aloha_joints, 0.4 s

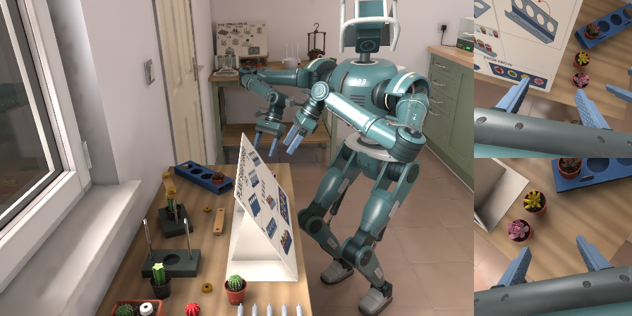R joints 94 48 -99 131 60 -75 -104, 423 -133 873, 47 10 -88, 22 -98 0, 75. L joints 79 36 -64 120 -114 91 46, 461 68 971, 47 -26 -84, -52 -85 -3, 75. Torso joints 305. Base. Camera 1224 983 1475, -47 -78 -41, -84 54 -6
[1.374, 0.624, -1.118, 2.101, -1.991, 1.585, 0.797, 0.68, 1.637, 0.845, -1.737, 2.295, 1.041, -1.311, -1.818, 0.68, 0.305, 0.000, 0.000, 0.000]

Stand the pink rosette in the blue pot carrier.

[1.336, 0.937, -0.971, 2.194, -1.774, 1.547, 0.579, 0.68, 1.592, 0.582, -1.722, 2.161, 1.008, -1.336, -1.743, 0.68, 0.305, 0.000, 0.000, 0.000]
